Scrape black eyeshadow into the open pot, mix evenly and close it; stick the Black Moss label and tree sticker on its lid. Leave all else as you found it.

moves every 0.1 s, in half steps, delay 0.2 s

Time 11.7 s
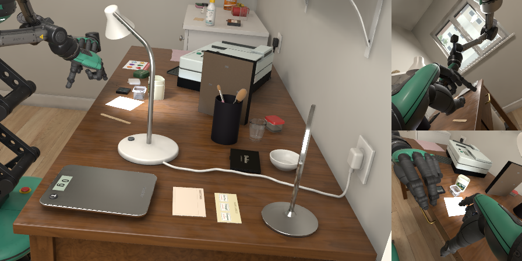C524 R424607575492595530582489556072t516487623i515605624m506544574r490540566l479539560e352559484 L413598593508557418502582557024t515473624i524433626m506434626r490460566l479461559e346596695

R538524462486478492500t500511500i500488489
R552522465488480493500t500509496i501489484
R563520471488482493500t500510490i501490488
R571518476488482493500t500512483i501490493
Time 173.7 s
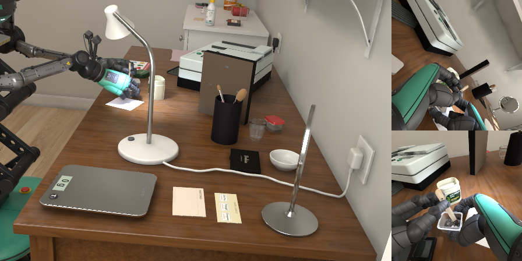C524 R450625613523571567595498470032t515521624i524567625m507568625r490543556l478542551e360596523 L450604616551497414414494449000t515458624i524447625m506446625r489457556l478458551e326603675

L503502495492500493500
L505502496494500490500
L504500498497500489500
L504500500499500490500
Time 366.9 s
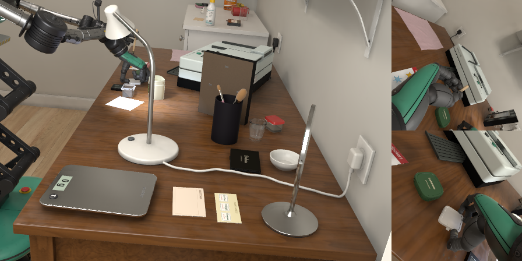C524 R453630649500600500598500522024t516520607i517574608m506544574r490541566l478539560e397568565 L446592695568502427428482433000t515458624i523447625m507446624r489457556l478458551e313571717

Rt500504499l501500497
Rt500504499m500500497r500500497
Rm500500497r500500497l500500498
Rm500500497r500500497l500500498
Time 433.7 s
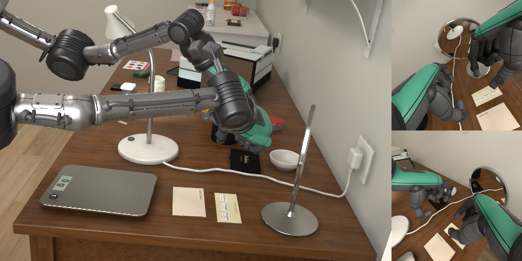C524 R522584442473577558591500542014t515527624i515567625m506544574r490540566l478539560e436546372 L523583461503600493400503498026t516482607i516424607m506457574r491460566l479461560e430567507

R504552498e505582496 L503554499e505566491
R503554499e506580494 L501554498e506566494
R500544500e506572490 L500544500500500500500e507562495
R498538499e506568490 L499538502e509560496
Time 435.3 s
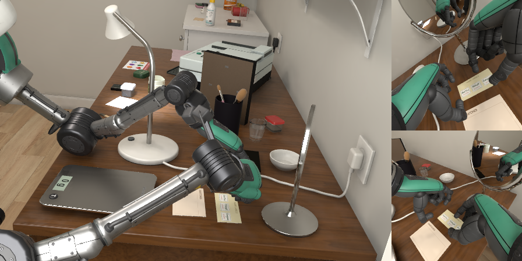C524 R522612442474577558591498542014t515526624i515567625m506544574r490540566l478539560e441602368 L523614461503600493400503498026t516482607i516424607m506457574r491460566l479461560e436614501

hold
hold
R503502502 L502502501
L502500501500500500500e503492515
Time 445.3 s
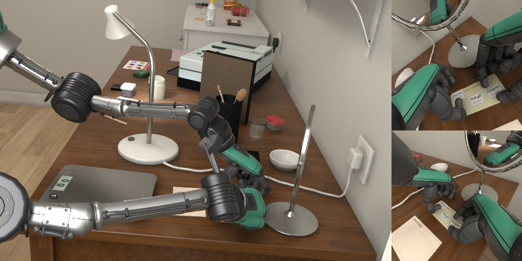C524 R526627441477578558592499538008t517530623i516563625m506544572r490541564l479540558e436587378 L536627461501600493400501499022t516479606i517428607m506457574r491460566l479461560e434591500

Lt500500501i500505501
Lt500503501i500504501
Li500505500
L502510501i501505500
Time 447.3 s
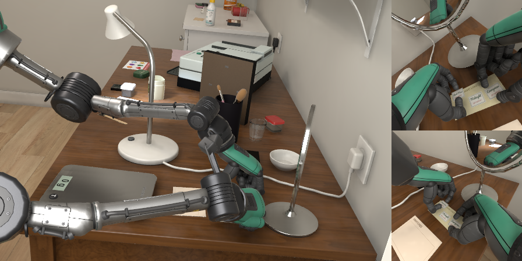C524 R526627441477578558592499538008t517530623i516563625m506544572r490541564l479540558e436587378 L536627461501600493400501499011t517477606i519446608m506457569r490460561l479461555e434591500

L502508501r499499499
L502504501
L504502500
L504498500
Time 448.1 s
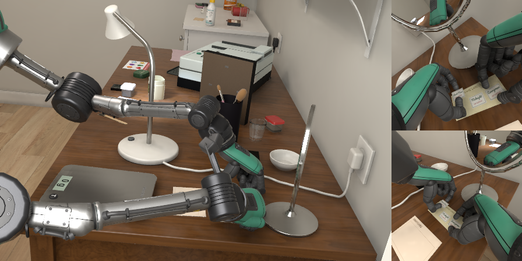C524 R526627442477578558592499538009t517530623i516562625m506544572r490541564l479540558e436587378 L536627461501600493400501499011t517477607i519446608m506456566r490459560l478459554e434591500

L502500501
hold
hold
R497502501 L501484498
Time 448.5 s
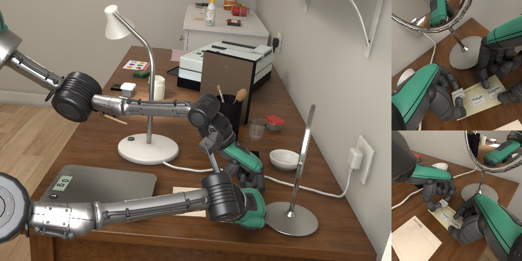C524 R526627442477578558592499538009t517530623i516562625m506544572r490541564l479540558e436587378 L536626461502600493400502499011t517477607i519446608m506456566r490459560l478459554e434591501

R496488500 L500466500
R489460491 L495456501
R478436483t500498501i500502500m500500502r500500502l500500501 L484452500
R465436477t500498501 L472450500
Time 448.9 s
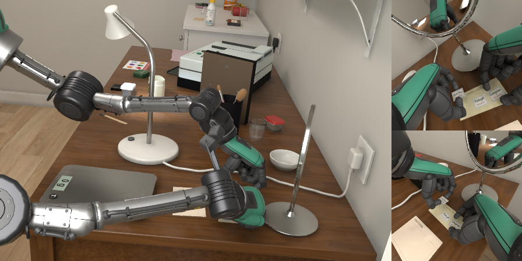C524 R526626442476578557592500538011t516529624i515565625m506544572r490541564l479540558e436587377 L536622461502600493400501499011t517477607i519446608m506456566r490459560l478459554e435590501

R457448478 L464448502e496498530
R456454477l500499501 L460448502e496496535
R455460479 L460450502
R470476488500498500500 L474470501
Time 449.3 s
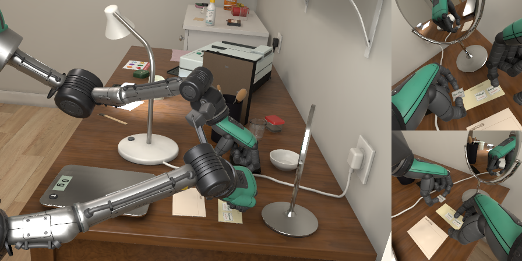C524 R520613437477578557593500538014t515526625i515567625m507544574r490540566l478540559e432589367 L531612461502600493400502499011t517477607i519446608m506456566r490459560l478459554e434590505

R490492494l501500500 L491490499
hold
hold
hold
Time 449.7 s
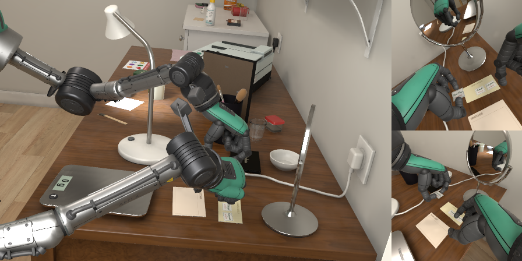C524 R513607434477579557592499538014t515526625i515567625m507544574r490540566l478539560e429590360 L525605461502600493400502499011t517477607i519446608m506456566r490459560l478459554e434590509

hold
L498500499
L498500499
L497500501
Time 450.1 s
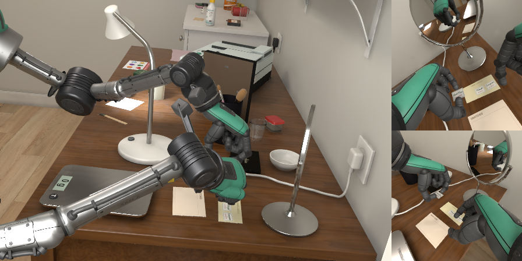C524 R513607434476578557592499539014t515526625i515567625m507544574r490540566l479539560e429590360 L525605461501600493400501499011t517477607i519446608m506456566r490459560l478459554e434590509

hold
hold
hold
R499492502 L498492499
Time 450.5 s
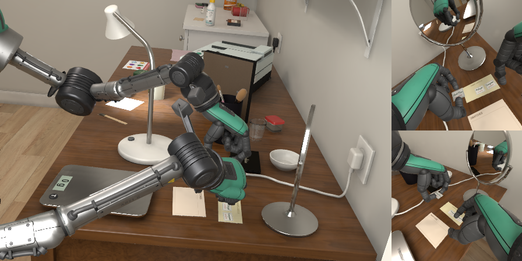C524 R513607434476578557592500539014t515526625i515567625m507544574r490540566l479539560e429590360 L525605461501600493400501499011t517477607i519446608m506456566r490459560l478459554e434590509

R500474500e496486511 L498474499e495484485
R498456499e490470522 L498456499e487468474
R497444501499500497500e489456528 L498444499499502497500e485454473
R496450500e490456526 L496448500e485452478
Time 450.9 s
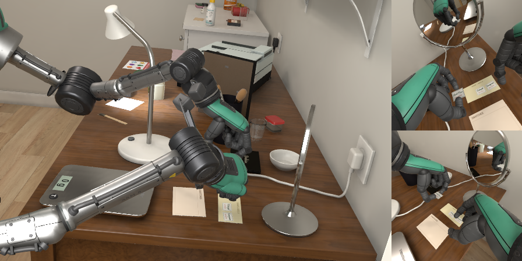C524 R514603434476578557592499539014t515526625i515567625m507544574r490540566l479539560e429589361 L525601461502600493400501499011t517477607i519446608m506456566r490459560l478459554e434589508

R500456500e489456524 L498458499500500500500e486452480
R502466501e490456522 L500466500e486454480
R502468501e490456522 L502468501e486454480
R500474500501500503500e489458524 L500476500e484456479
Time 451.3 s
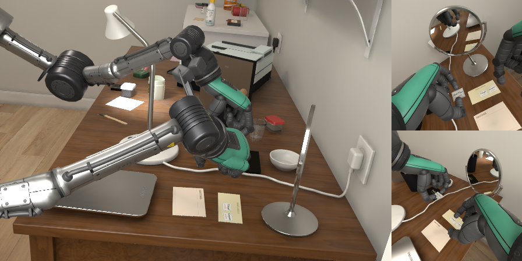C524 R513592434477579557592499539014t515526625i515567625m507544574r490540566l479539560e427579367 L524590461502600493400502500011t517477607i519446608m506456566r490459560l478459554e430578502

R498490499e489472524 L500492500501500503500e486470480
R500502500e494494515 L498504499
Re498504503 L500506500
hold
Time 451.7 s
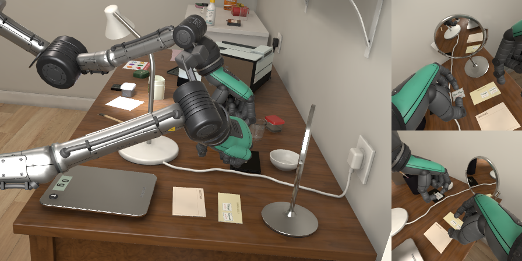C524 R513588435476578558592499539014t515526625i515567625m507544574r490540566l479539560e425570372 L525585461501600493400501500011t517477607i519446608m506456566r490459560l478459554e428569498

hold
R471508474496494486500 L468502488497502494500e482526524
R442520448494486474500 L437510478495504488500e464546551
R432528438495484469500 L422516471497504489500e456548556
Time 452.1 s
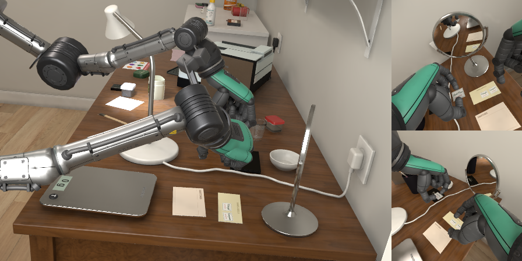C524 R513589434477579557592499539014t515526625i515567625m507544574r490540566l479539560e425571373 L524586461501600493400501500011t517477607i519446608m506456566r490459560l478459554e427569498

R433526441495482469500 L422516471497506489500e454544540
R433528441495480469500 L424520472494506490500e446550522
R435528440496480470500 L425520473494506490500e443552511
R434530439496482470500 L425518471496506491500
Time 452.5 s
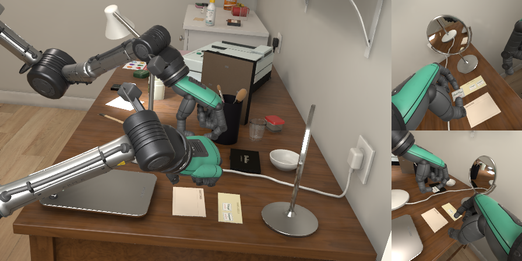C524 R501594422488585551585483549014t515526625i515567625m507544574r490540566l479539560e411581360 L510590455509599490401510503011t517477607i519446608m506456566r490459560l478459554e418580508

R433530441495482469500 L425518471497506489500t500498498i500503499
R433530441495482469500 L426518472495504488500
R433530441495482469500 L425518473494504490500
R434530439495480469500 L425518473496506491500
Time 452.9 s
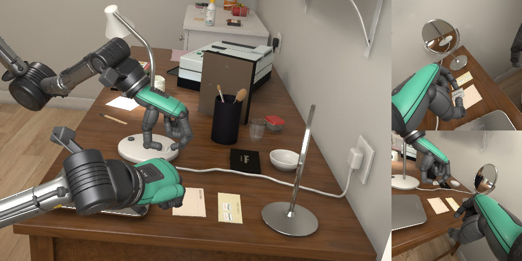C524 R485602408503588547570464562014t515526625i515567625m507544574r490540566l479539560e393587348 L492594448519597486402520508011t517477606i519445608m506456566r490459560l478459554e406590511

R434530439494480471500 L426518472497506489500
R435530440494482471500 L426518472497506489500
R440528445495484472500 L431518472496506491500
R462518466498488483500 L459510483497502494500
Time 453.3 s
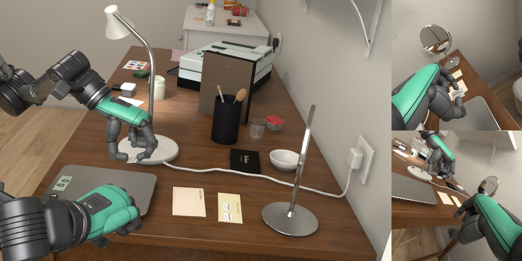C524 R471608395518588544551453572014t515526625i515567625m507544574r490540566l479539560e374588341 L476598442526595482405528511011t517476606i519445609m506456566r490459560l478459554e393596514

R486508488 L487504495
L500502500
hold
hold
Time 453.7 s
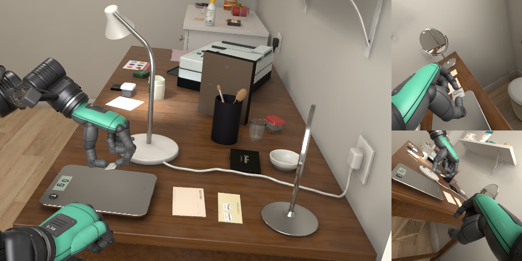C524 R465611388524586544541449576014t515526625i515567625m507544574r490540566l479539560e364588340 L469600439530593480406532511011t517476606i519445609m506456566r490459560l478459554e385598516

hold
hold
R499498502
hold
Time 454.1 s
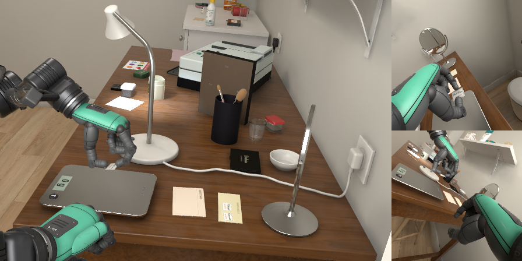C524 R465611388524586544541450576014t515526625i515567625m507544574r490540566l479539560e364588340 L469600439529593480406532512011t517476606i519445609m506456566r490459560l478459554e385598516

hold
hold
Rt504502500i499504501m500499501
Rt528515497i499523500m499502517r500499504l500500501
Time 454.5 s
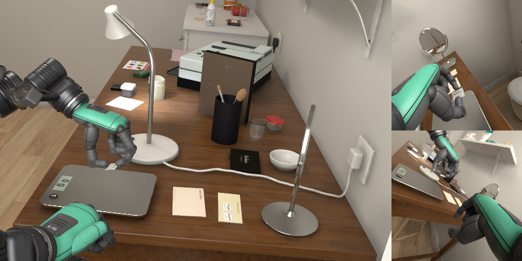C524 R465611389524586544541450576014t515526625i515567625m507544574r490540566l479539560e364588340 L469600439529593480406532512011t517476606i519445609m506456566r490459560l478459554e385598516

Rt547534485i502551491m497527544r499509534l500500514
Rt545551468i505561479m496579543r494551553l492521540 Lt499499500
Rt519557457i510547476m499605507r493596530l483563537
Rt495547462i509524483r494588500l481580509
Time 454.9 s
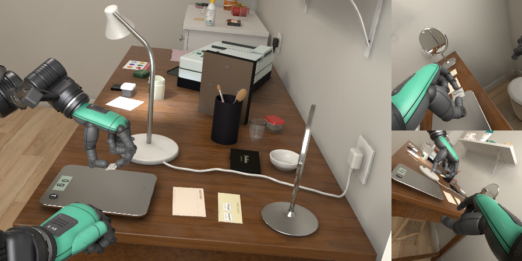C524 R465611389524586544541450576018t554548618i515604623m504556609r489542589l479538569e364588340 L469600439529593480406532512011t517476606i519445609m506456566r490459560l478459554e385598516

Rt489526478i506509492l487560486 Li501504497
Rt494508493i503502499m501506495l497520489
Rt498495507i502493507m500480513r501493505l499504496
Rt493488515i503486512m500423519r503446517l502482511
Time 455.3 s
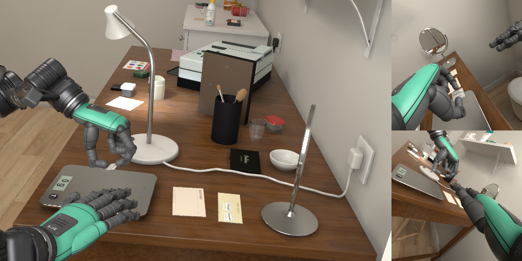C524 R465611389524586544541450576029t560602574i526640601m504651604r483637605l459618590e364588340 L469600439529593480406532512011t516477607i519446608m506456566r490459560l478459554e385598516

Rt483482518i502478516m501394481r506406490l511439509
Rt474482513i502479513m501419444r506415450l518421477
Rt481487508i500485508m501466444r503456443l514444454
Rt490494503i500492503l509481458
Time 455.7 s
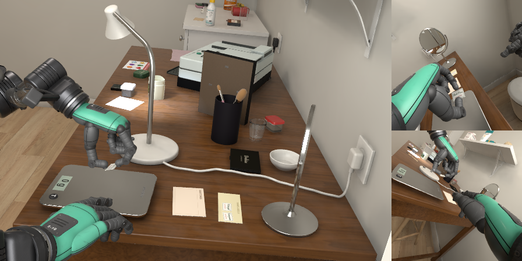C524 R465611389524586544541450576000t552591589i528626613m504573621r487580619l463593603e364588340 L469600439529593480406532512011t516477607i519446608m506456566r490459560l478459554e385598516

Rt498498499m500501493
Rt500499499m500501498r500501495l501501495
Rt500499499m500500499r500502496 B498502500
Rr500500498 B491507500
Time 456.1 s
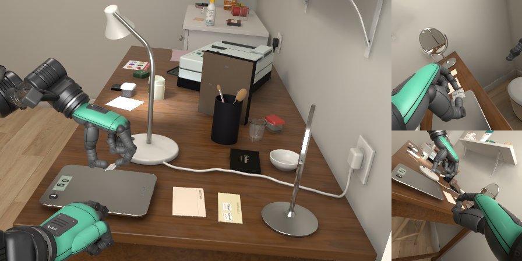C524 R465611389524586544541450576000t533579595i529610621m505540565r490536563l478537556e364588340 L469600439529593480406532512011t516477607i519446608m506456566r490459560l478459554e385598516

Rr500500499 B482514500
Rr500500499 B474521499
B467527499
Li500503499 B462531499
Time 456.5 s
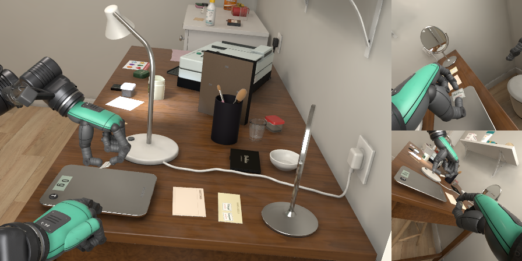C524 R460612392523586545541449576000t533578595i529610621m505540564r490537559l478538555e360588343 L464601443529594480406532512011t516477607i519446608m506456566r490459560l478459554e381598519

B460532499
B461531499
B464529500
B469525500
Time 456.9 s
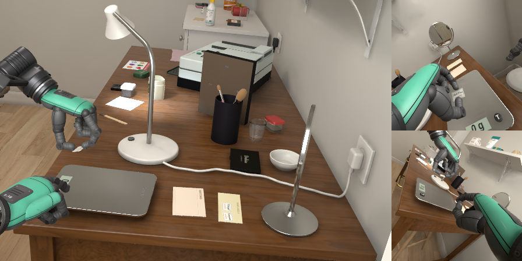C524 R443611406524586544541450576000t533578595i529610621m505540564r490537559l478538555e344588356 L447600456529593480406532512011t516477607i519446608m506456566r490459560l478459554e366598532

B476519499
B484512499
R503504495500500500500 B493506500
B499505500
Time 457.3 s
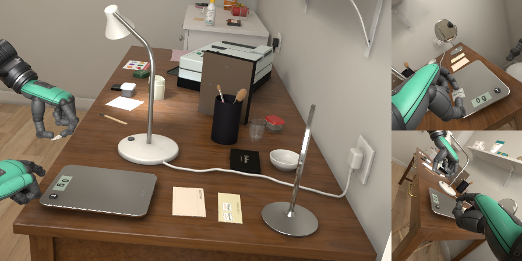C524 R430611416524586544541450576000t533578595i529610621m505540564r490537559l478538555e330588367 L434600466530593479406532512011t516477607i519446608m506456566r490459560l478459554e352598542

B501508500
B500514500
B500520500
R497496505 B501526500
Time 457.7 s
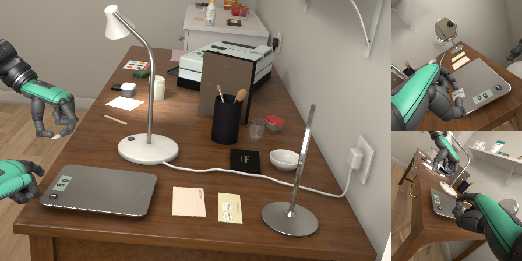C524 R430612418524586544541449576000t533578595i529610621m505540564r490537559l478538555e328588370 L434601468529594480406532512011t516477607i519446608m506456566r490459560l478459554e351598546

B501531501
B501535501
B501540500
B501545500
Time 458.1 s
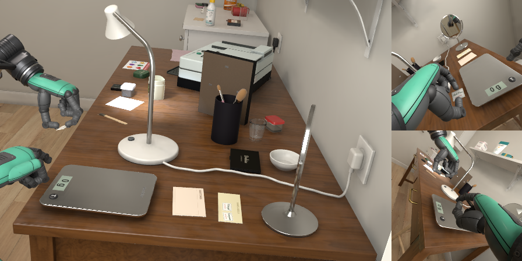C524 R430611429524586544541450576000t533578595i529610621m505540564r490537559l478538555e329588381 L434600479529593480406532512011t516477607i519446608m506456566r490459560l478459554e351598557

B500550500
B500554500
B501557500
B501559500
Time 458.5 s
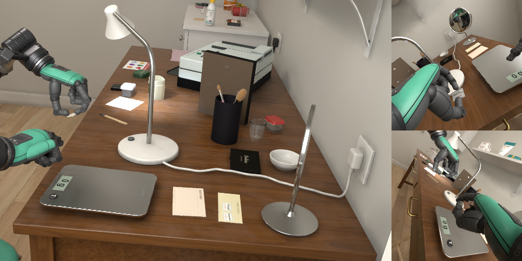C524 R430611451524586544541450576000t533578595i529610621m505540564r490537559l478538555e329588400 L435600502529593480406532512011t516477607i519446608m506456566r490459560l478459554e351598576

B501562500
B501564501
B501566501
B501567500
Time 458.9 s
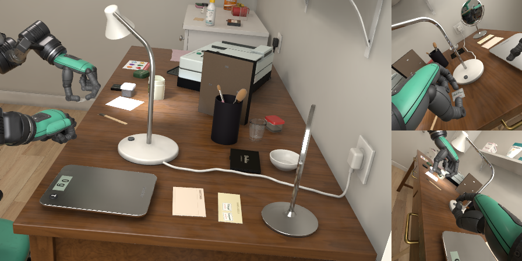C524 R431611478524586544541450576000t533578595i529610621m505540564r490537559l478538555e330588426 L435600528529593480406532512011t516477607i519446608m506456566r490459560l478459554e352598602

B501568500
B501568500
B501567500
B501566500
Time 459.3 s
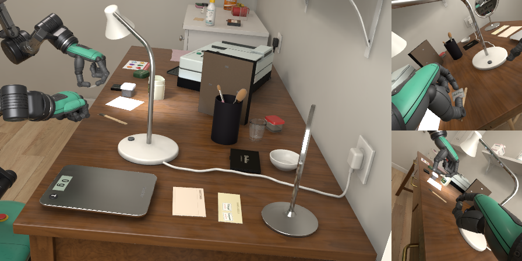C524 R432611508524586544541450576000t533578595i529610621m505540564r490537559l478538555e331588456 L436600558529593480406532512011t516477607i519446608m506456566r490459560l478459554e353598631

B501565501
B501563501
B501561500
B501558500
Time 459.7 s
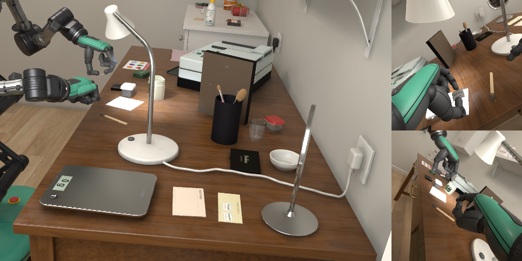C524 R433611537524586544541450576000t533578595i529610621m505540564r490537559l478538555e331588485 L436600587529593480406532512011t516477607i519446608m506456566r490459560l478459554e353598661

B501554500
B501551500
B500547500
B500542500
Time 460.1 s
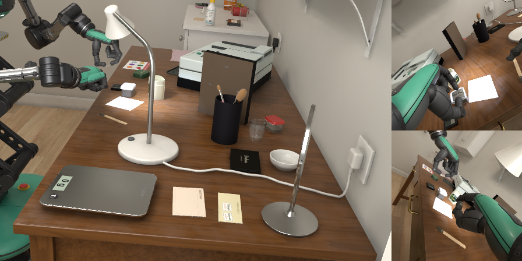C524 R433611559524586544541450576000t533578595i529610621m505540564r490537559l478538555e332588510 L437600610529593480406532512011t516477607i519446608m506456566r490459560l478459554e354598686

B501537500
B501533500
B500528500
B500522500
